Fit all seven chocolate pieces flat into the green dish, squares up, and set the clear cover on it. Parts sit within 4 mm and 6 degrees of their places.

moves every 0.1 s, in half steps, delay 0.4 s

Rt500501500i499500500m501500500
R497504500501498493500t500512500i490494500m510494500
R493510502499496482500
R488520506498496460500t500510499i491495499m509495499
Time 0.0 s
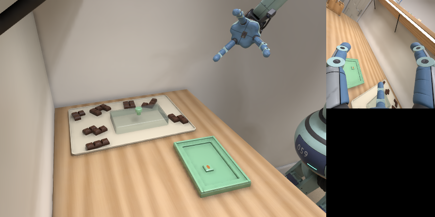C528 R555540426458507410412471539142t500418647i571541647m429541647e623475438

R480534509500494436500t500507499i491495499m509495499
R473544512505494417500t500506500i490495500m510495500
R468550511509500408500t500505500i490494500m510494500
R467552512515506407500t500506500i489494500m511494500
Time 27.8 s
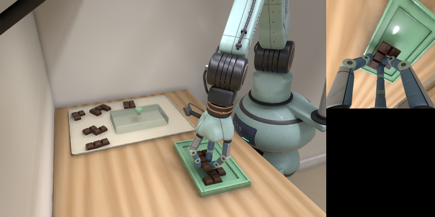C528 R530608378494600501596505529018t500471650i510506647m490506647e567487432

R499502502503500502500
R499506502507500508500
R497510500510500510500
R498510499
R500508500
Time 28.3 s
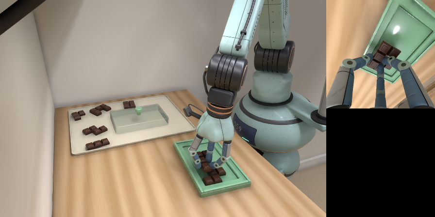C528 R530608378494600501596506528018t500471650i510506647m490506647e567487432

hold
hold
R500500500502500501500
hold
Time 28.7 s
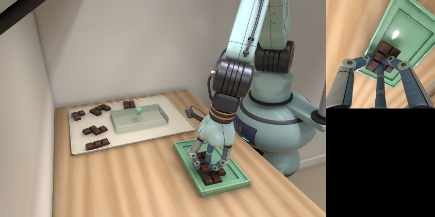C528 R530610378489599506595509529018t500471650i510506646m490506647e567488429

hold
Rt500495499i504502500m496502500
hold
Rt500496498
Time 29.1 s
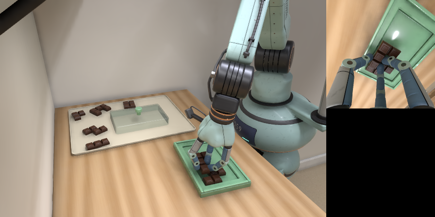C528 R530610378489599506595509529018t500471650i510506647m490506647e567488429

Rt500494499i504503500m497502500
Rt500498499i502502500m499501500
Rt500501499i501501500
Rt500503499
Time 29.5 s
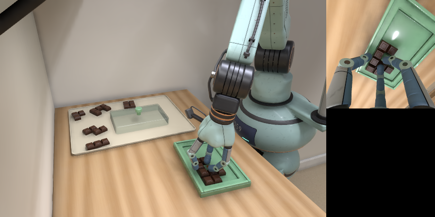C528 R530610378488599506595509529025t500467649i513507646m487507647e567489429

Rt500503499
Rt500502500
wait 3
R497482500t500504500i509505500m490506500
R490464503494504501500
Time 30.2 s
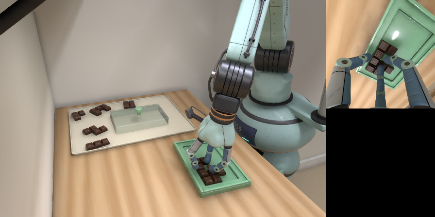C528 R530610378488599506595509529028t500468647i515509646m485508647e567488429

R470456515477516507500
R446454526459528513500m497502500
R421460535452536515500t500501500
R406470538455542515500
R394480541470548509500
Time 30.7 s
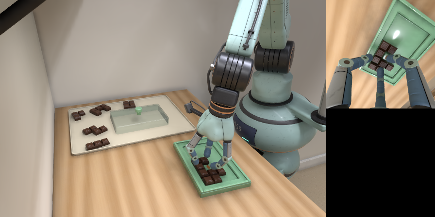C528 R528605378487599503596511526037t500471647i522513646m478513647e568487431

R384486543482550501500
R380494542487550497500
R380498542490550497500
R382504542492550494500
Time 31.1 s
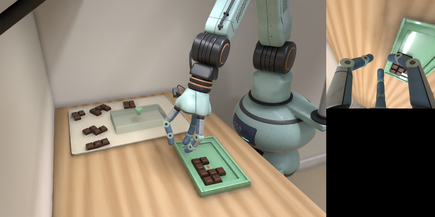C528 R510598386473593476596525491039t500472647i524514646m476514647e570480446

R382508542493552489500
R390514538501548480500
R403518533506544469500
R422522525511538463500
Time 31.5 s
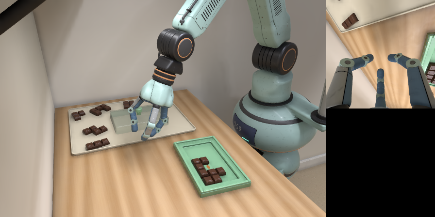C528 R483596395467592478586520453039t500472647i524514646m476514647e562483447

R439524518514532463500
R458526510511526470500
R471526508509520476500
R483528505504510488500
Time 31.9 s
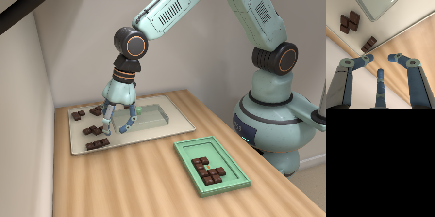C528 R461599404479597490566506425039t500472647i524514646m476514647e546495444

R492530501502504497500
R497518500500502500500
hold
hold
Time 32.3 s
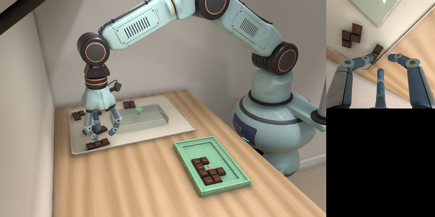C528 R453605407500600500552500415039t500472647i524514646m476514647e530514439

hold
hold
R496502499500502500500
R492504501
R489512501502502501500
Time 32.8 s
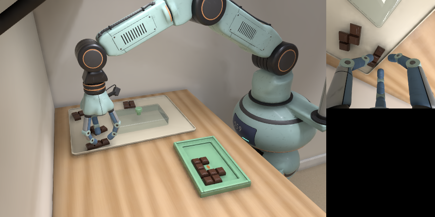C528 R452608407500600500551500414039t500472647i524514646m476514647e528518439

R492516501
R496518499500502500500
R500520500
R500516500
R499510502
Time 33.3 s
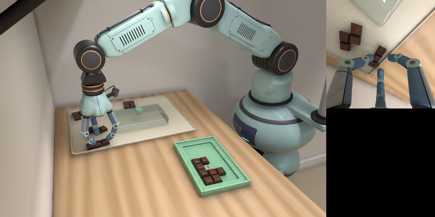C528 R451609407500600500550500413039t500472647i524514646m476514647e527520439

R496504505
R494500511
R493500512
R493500512
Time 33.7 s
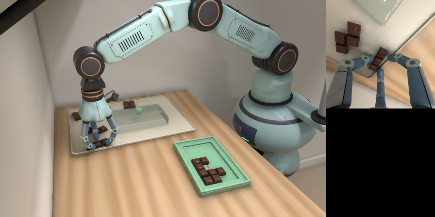C528 R450613407500600500549500413039t500472647i524514646m476514647e526522438

R493500512
R493500512
R498502506
R500506500
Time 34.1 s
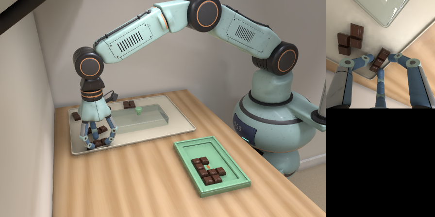C528 R449614409500600500549500413039t500472647i524514646m476514647e525523439

R501508496
R501508496
hold
hold
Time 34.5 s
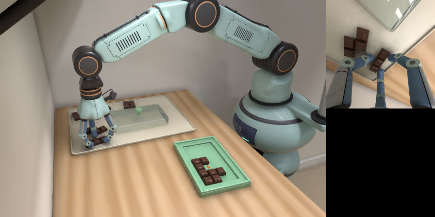C528 R448614411500600500549500413039t500472647i524514646m476514647e525523440

hold
Rt500504502i497498501m502498500
Ri497498501
Rt500504502i498499500
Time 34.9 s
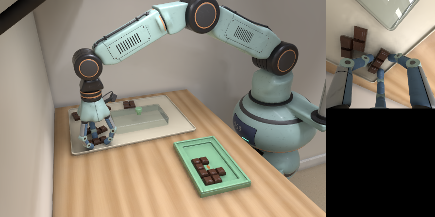C528 R448615411500600500549500413039t500472647i524514646m476514647e525524440

R501504498t500505501
Rt500506501
Rt500509499m501500500
Rt500513496i499498499m502499499
Rt500515494i499497499
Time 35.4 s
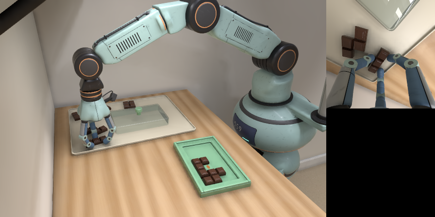C528 R448615411500600501549501413034t500475649i522513647m478513647e525524440

Rt500515493i498495498m502496498
Rt500515493i498492498m502492498
Rt500515493i497490498m503491498
Rm503490498
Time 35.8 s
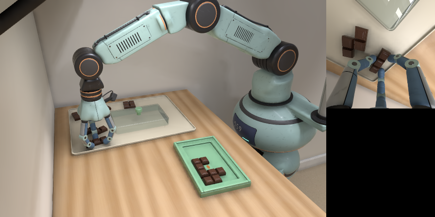C528 R448615411500600501549501413032t500480650i522514647m478514647e525523440

R500500500
R503486500
R506468499499504502500
R516456500494520511500
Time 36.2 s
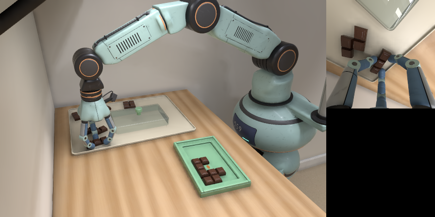C528 R448615411500600500549500413031t500482648i522515647m479516647e525523440

R527454501488540521500
R541458500482556526500
R551464500473566527500
R561470500467576522500
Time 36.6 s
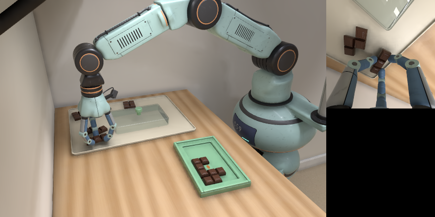C528 R449612411499600500548500412031t500483648i522515647m479516647e526521440

R570476499465580515500
R574482497465582503500
R574486497463582491500
R572490496466580485500
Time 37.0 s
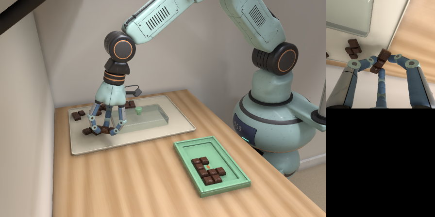C528 R456603410478597490511493401031t500483648i522515647m479516647e540500445

R575492496467580481500
R575494496468580479500
R575496496469580478500
R575498496467582477500
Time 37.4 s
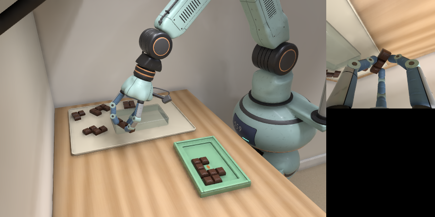C528 R474598409464592483447465423031t500483648i522515647m479516647e555486449

R575500496467582477500
R573504494471582475500
R572506493477584471500
R569508494483584466500
